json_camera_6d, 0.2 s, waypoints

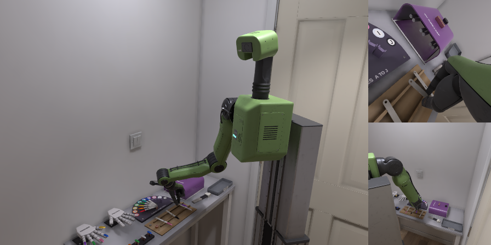R -35 447 1530, 20 97 14, 44 -21 87, 0, tips 15 36 125, 16 58 126, 7 44 72, -10 40 64. Base. Camera 902, 3 -96 -26
{"arm": {"position": [-0.035, 0.447, 1.530], "rotation": [-0.877, 0.116, 0.467, 0.437, -0.214, 0.874], "gripper": 0.000, "thumb": [0.015, 0.036, 0.125], "index": [0.016, 0.058, 0.126], "middle": [0.007, 0.044, 0.072], "ring": [-0.010, 0.040, 0.064]}, "base": [0.000, 0.000, 0.000]}

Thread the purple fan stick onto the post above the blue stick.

{"arm": {"position": [-0.049, 0.424, 1.538], "rotation": [-0.976, 0.136, 0.173, 0.148, -0.173, 0.974], "gripper": 0.000, "thumb": [0.015, 0.039, 0.124], "index": [0.017, 0.053, 0.126], "middle": [0.007, 0.044, 0.072], "ring": [-0.010, 0.040, 0.064]}, "base": [0.000, 0.000, 0.000]}
